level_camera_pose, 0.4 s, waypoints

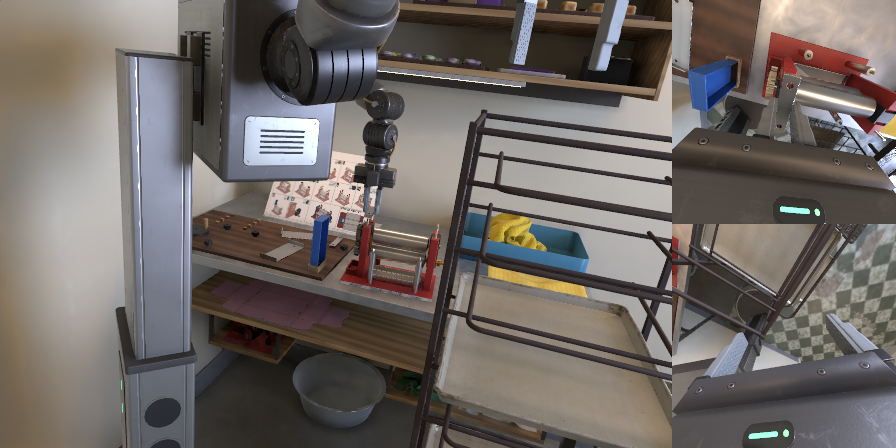R 267 -28 637, 0 100 0, 45 0 -89, 110. L 139 392 1334, 1 100 0, 97 0 -26, 19. Base. Camera 1423, 3 32 95, 99 -10 0
R567493409500600500545500411110 L535598583501600500597500474019 B500500500

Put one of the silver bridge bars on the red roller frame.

L535604583500600500597500476000
